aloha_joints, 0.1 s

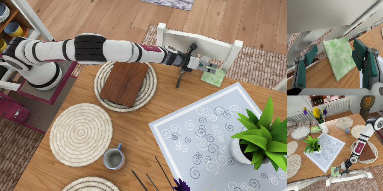R joints -1 65 35 77 -146 18 -109, 1092 316 812, 75 37 -55, 66 -46 59, 80. Torso joints 308. Camera 1022 -261 1639, -20 36 -91, 94 35 -7
[-0.024, 1.139, 0.607, 1.346, -2.545, 0.316, -1.898, 0.67, 0.308]

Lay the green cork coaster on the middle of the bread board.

[-0.035, 1.175, 0.598, 1.297, -2.551, 0.300, -1.903, 0.67, 0.308]
